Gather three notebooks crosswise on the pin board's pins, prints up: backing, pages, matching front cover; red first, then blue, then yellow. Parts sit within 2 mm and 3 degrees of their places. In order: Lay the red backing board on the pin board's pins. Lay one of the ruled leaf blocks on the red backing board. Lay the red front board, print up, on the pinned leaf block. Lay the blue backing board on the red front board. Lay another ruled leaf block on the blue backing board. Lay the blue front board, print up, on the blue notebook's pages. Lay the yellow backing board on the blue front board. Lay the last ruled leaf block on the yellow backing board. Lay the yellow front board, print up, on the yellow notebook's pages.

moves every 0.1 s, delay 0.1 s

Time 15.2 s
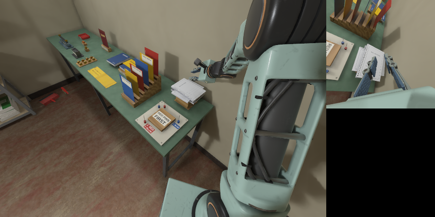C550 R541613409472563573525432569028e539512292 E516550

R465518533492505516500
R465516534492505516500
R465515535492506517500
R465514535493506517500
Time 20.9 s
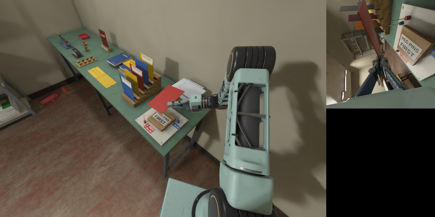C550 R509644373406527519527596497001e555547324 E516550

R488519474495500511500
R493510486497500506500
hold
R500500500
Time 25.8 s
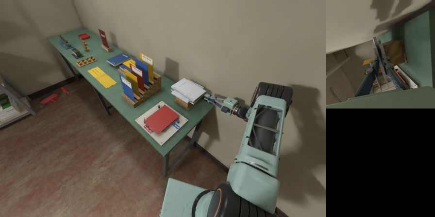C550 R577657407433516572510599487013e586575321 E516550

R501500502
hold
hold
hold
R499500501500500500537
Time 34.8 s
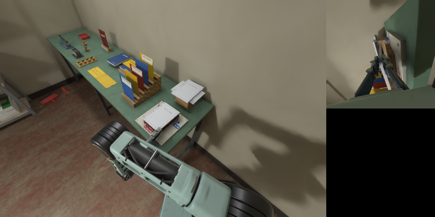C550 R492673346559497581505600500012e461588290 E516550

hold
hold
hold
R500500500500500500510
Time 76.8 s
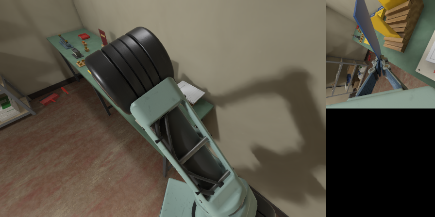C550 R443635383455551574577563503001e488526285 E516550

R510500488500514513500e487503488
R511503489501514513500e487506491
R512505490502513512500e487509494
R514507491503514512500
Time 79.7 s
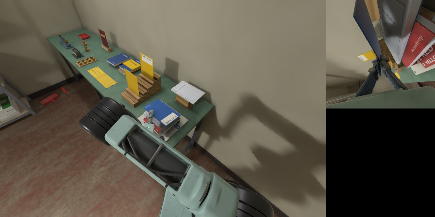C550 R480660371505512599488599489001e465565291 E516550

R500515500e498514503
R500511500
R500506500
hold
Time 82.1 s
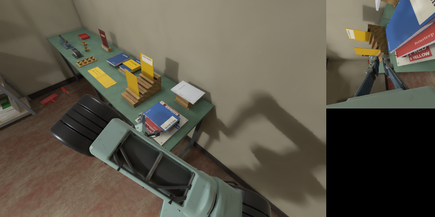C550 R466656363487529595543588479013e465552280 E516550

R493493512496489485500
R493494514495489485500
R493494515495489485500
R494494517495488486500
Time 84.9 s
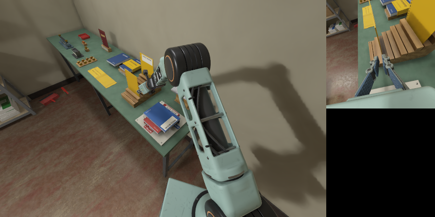C550 R458651415450571550570500571013e513543318 E516550

R488516515
R486521515
R488517513501500501500
R493509507
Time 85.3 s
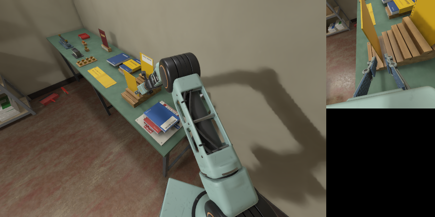C550 R453657420449571549570500572028e510551321 E516550

hold
hold
R500500500
R500501500500500500472
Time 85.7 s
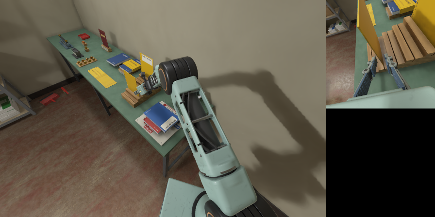C550 R452659422449570550570500572028e509554323 E516550

hold
hold
hold
hold
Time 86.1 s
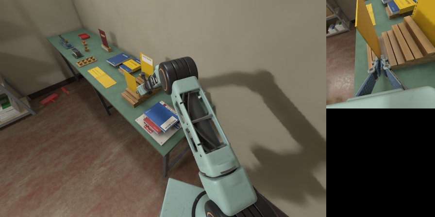C550 R452659422449570550570499572001e509554323 E516550

hold
R500497499499500500500
R503485496498501502500
R506472492496501504500
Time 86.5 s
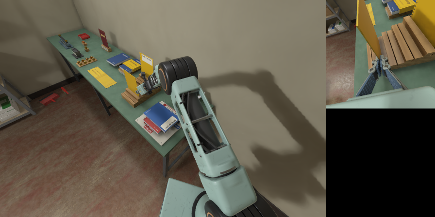C550 R452659422449570550570500572001e509554322 E516550

R510472486492502508500
R512481480488503512500
R516488480486504513500
R519491480485503514500
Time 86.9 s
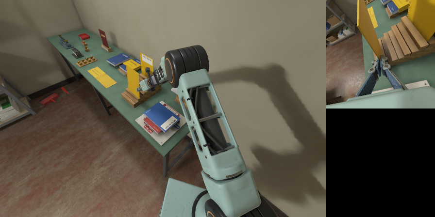C550 R457648415442569543571518568001e513545319 E516550

R520494478485503513500
R520496478486502513500
R520498477486502513500
R521500477485501513500
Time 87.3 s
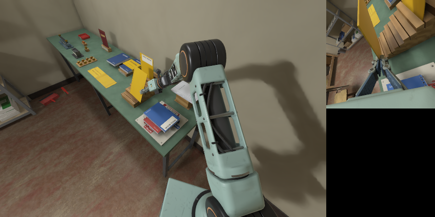C550 R465646406430564531568545558001e522541320 E516550

R520501476485501513500
R521503476485501513500
R521503475486500513500
R522504475485500513500
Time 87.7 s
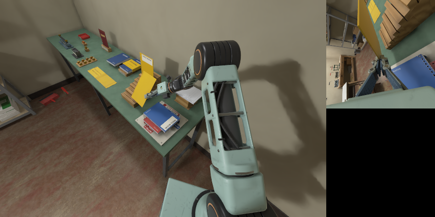C550 R474646395419556519558569544001e532543322 E516550

R521505475485500513500
R521506475485500513500
R522506474486500513500
R523505474486500513500
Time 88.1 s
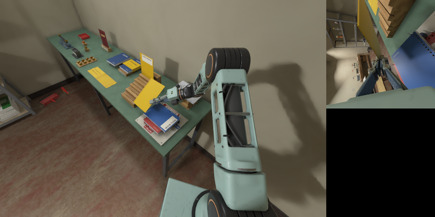C550 R484648384410542509543587526001e542548325 E516550

R523505474485500513500
R524506473485500513500
R526506471486500513500
R527506471486500513500
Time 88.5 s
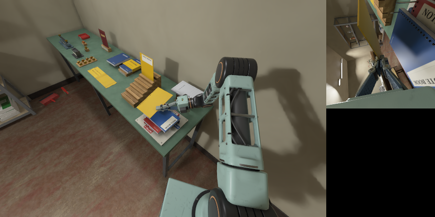C550 R494651373403525502525597506001e552556328 E516550

R524506473488500511500
R520505478491500508500
R512503487495499504500
hold
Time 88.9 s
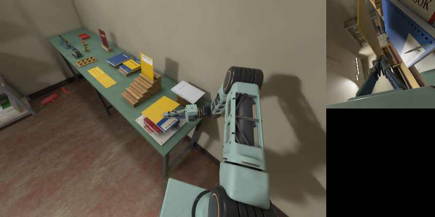C550 R503653363401512500512599491001e562565329 E516550

hold
hold
hold
R501504499500501500500
R501507499500501501500
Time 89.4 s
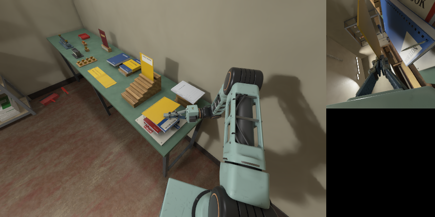C550 R504653362401511499511599489001e562566329 E516550

R501508499
R500508500
R500510500
R500513500
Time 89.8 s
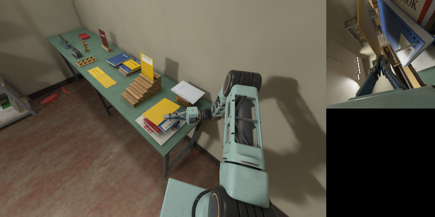C550 R505657362401510499510599489001e563569330 E516550

R500515500
R500516500
R500514500
R500511500
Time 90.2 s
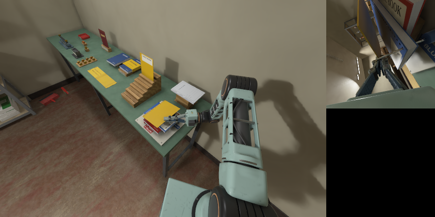C550 R505663362401510499510599489001e563575331 E516550

hold
hold
R500500500
hold
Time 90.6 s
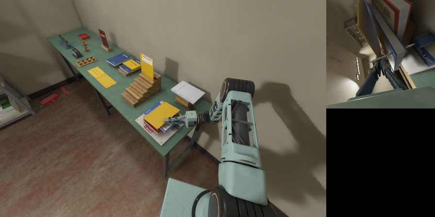C550 R505666362401510499510599489001e564577331 E516550

hold
hold
R500500500500500500510
R500500500500500500507
hold
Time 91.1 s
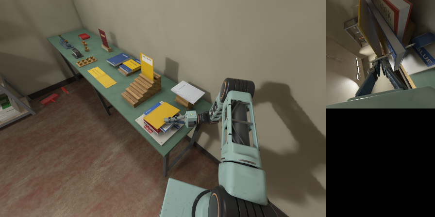C550 R505666362401510499510599489010e564577331 E516550

hold
R505500497
R515500493
R524496490500501500500
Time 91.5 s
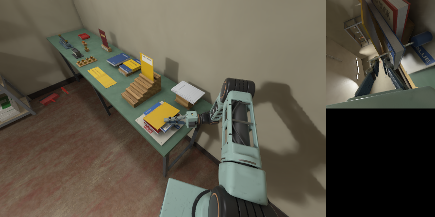C550 R505666361401510499510599489013e564577331 E516550

R529490489499502501500
R532488495498506502500
R535493506496511503500
R539496516496515504500
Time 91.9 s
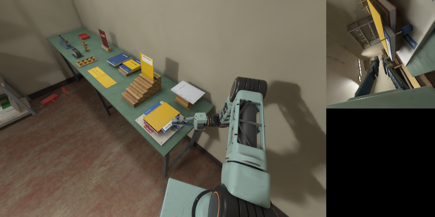C550 R519662358401509506508599487013e571574329 E516550

R541499524497517504500
R542499529499518503500
R542499533501518502500
R541500536502517501500
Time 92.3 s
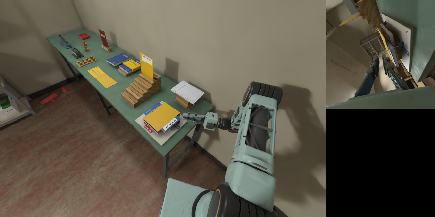C550 R537661369405504531499598482013e582576324 E516550

R540501537503515500500
R540500538504515499500
R540501538504515498500
R539501538504515497500
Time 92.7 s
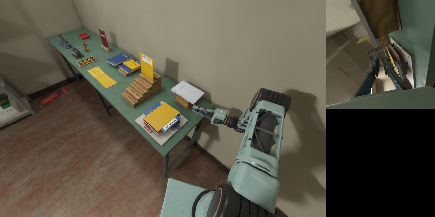C550 R555661385414502551496599488013e589581320 E516550

R538502538504514498500
R538502539505514498500
R538503540505513497500
R534502536504512496500
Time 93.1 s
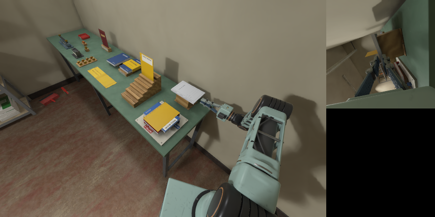C550 R571662402426501567497600496013e593587318 E516550

R527502530503510497500
R518502520503507498500
R508501509
R501501502
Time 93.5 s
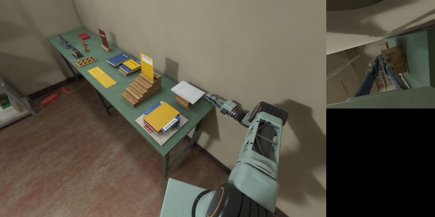C550 R582663413434500575500600501013e594594317 E516550

hold
hold
hold
R497500504499500500523
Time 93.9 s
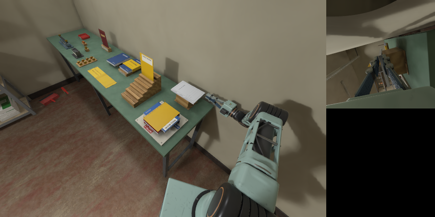C550 R582663413434500576501600501013e594594317 E516550

R494500508
R491500512
R489501514
R486500516
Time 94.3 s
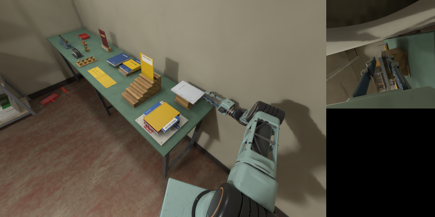C550 R579663417434500575501600500036e593595318 E516550

R485500516
R491500510500500499500
hold
hold
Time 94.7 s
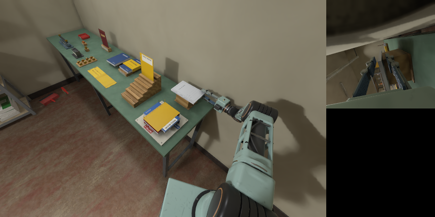C550 R574663422434501575501600500036e589597320 E516550

hold
R500500500500500500464
hold
hold
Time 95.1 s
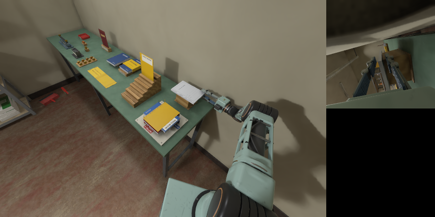C550 R574663422434501575501600500029e589596320 E516550

hold
hold
hold
R499500500
R494490501499500496500
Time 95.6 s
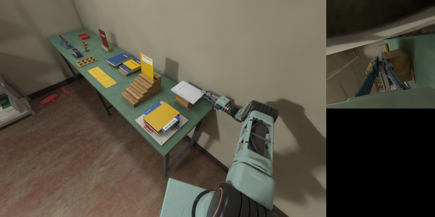C550 R574662422434500575501600500012e589596320 E516550

R487479502499501491500
R479474504498502486500
R473477504498502483500
R471479504497502482500
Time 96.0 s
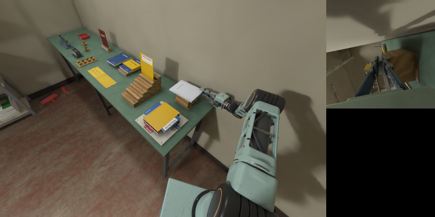C550 R569656423437510577514599498012e586580322 E516550

R471479502497503482500
R472479501497505483500
R473479500496507484500
R473478498496510486500
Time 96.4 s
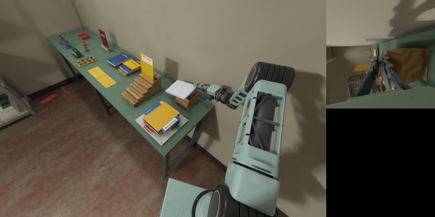C550 R557647424447530579540591492012e572555322 E516550

R475477495496512488500
R479480492496514491500
R484483490496515495500
R489486487497517498500
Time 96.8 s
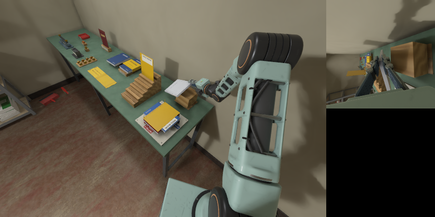C550 R546638422471544585555580477012e555534315 E516550

R494488486498518501500
R495491485499519503500
R496493484500519505500
R493496481502519505500
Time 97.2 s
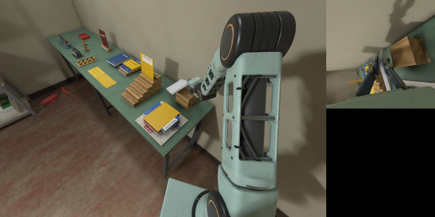C550 R542633416495548588548578460012e538525309 E516550

R490499477504519505500
R485503474506518504500e457503493
R482505472507518504500e457508495
R479507469508517503500
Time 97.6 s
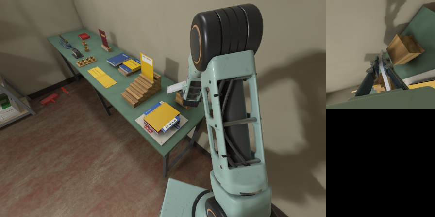C550 R538633406517544588530583453012e521524304 E516550

R476509466510517503500
R474511465511516502500
R471513464512516502500
R469515463512515501500
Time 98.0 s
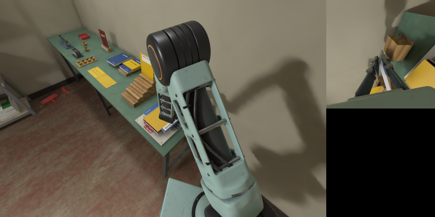C550 R528637391538534586516589458012e503530303 E516550

R468516462513515501500
R467517461514514501500
R466518460514513501500
R465518460513513500500
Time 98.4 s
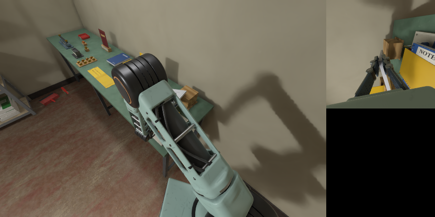C550 R514644374557519580507596472012e485545302 E516550

R467518462513512499500
R470517466512510499500
R474514470511508499500
R477513474510508500500
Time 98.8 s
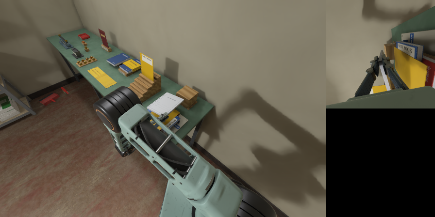C550 R501651359570506571504599487012e471564298 E516550

R480512477509507500500
R488507487
hold
R500499500501500500500
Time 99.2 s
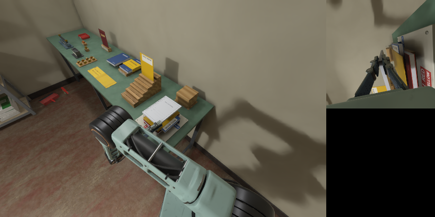C550 R492657347578497562504600499012e465576294 E516550

hold
hold
R501499500502500499500
hold
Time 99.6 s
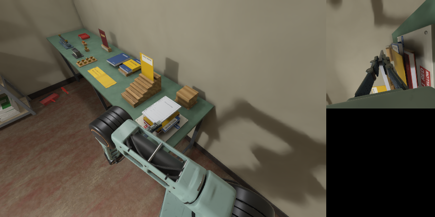C550 R492657347578498562504600499012e465576294 E516550

hold
R500505500502499501500
R500510500503499502500
R500510500
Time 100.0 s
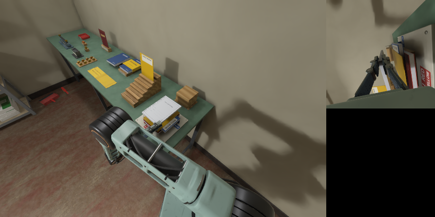C550 R492657347578497563503600500012e464577294 E516550

R500508500
R500509500
R500510500501499500500
R500508500
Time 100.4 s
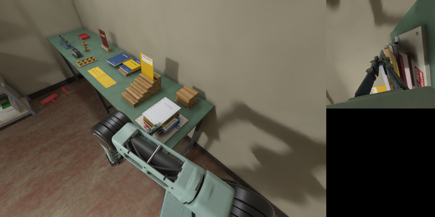C550 R492662348578497563503600502012e464581294 E516550

hold
hold
hold
R500495500
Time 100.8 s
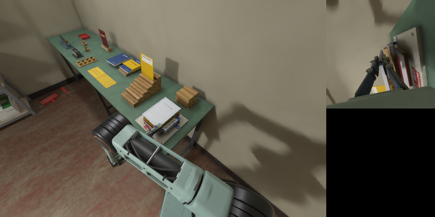C550 R492664348577496563502600504012e463583294 E516550

R500490500
R500487500
R500488500
hold
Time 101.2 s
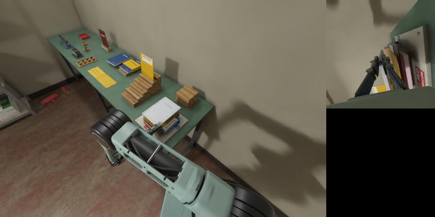C550 R492660347577498564502600501012e464579294 E516550

R500497500
hold
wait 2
R500500500500500500500
R500502500
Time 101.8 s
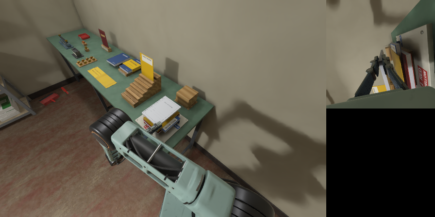C550 R492659347577497564502600502012e464578294 E516550

R500504500500499500500
R500506500
R500509499
R500511499
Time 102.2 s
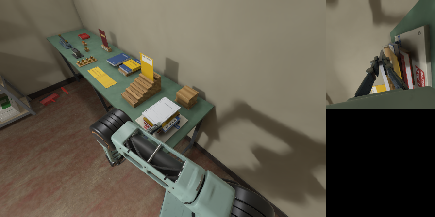C550 R492661348577498564502600500012e464578294 E516550

R500507500
hold
hold
R500505500499500498500
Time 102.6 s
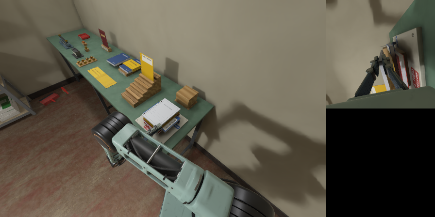C550 R491664348577498564502600500012e464582294 E516550

R500509500498500496500
R500507500
R500502500
hold
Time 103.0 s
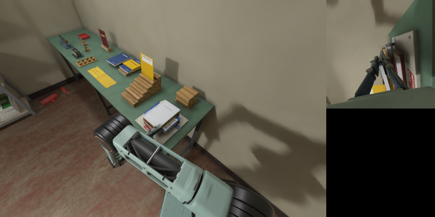C550 R492666347577497564506600497012e464585294 E516550

hold
hold
R500500500500500500510
R500500500500500500504
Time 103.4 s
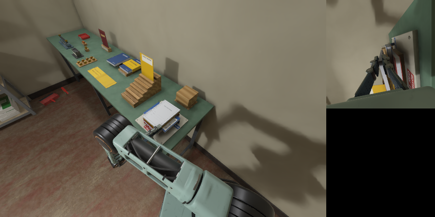C550 R491666348577498564505600497012e464585294 E516550

hold
hold
R504500495
R510498486
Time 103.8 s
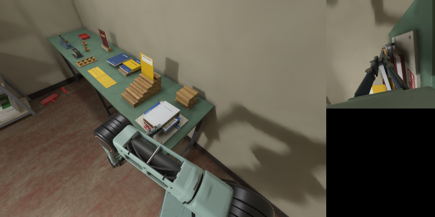C550 R491666348577498564505600497015e464584294 E516550

R516491480498499498500
R515477482496496496500
R510472489493494494500
R506476496491492492500
